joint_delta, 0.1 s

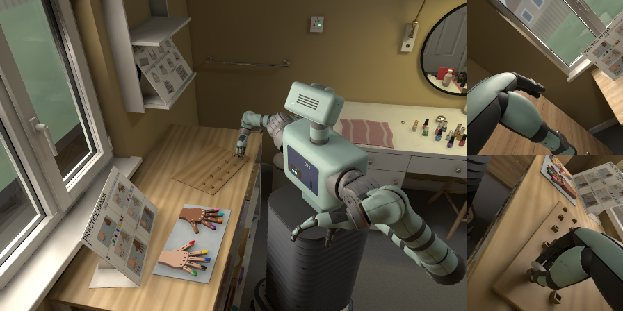R joints -48 34 53 89 133 -98 -61, 35 -589 819, 2 2 -100, 87 50 3, 10, tips 13 28 105, 17 51 105, 3 51 105. L joints -3 83 61 123 131 -89 36, 354 362 1250, 38 -18 -91, -82 38 -42, 81, tips 13 10 103, 18 -89 104, 3 -90 105. Torso joints 253. Base. Camera 783 802 1930, -37 -73 -58, -88 47 -3

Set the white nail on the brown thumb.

R476503509564499528551490t501505499i500497499m500498499 Lt500500500i500500500 B500500500
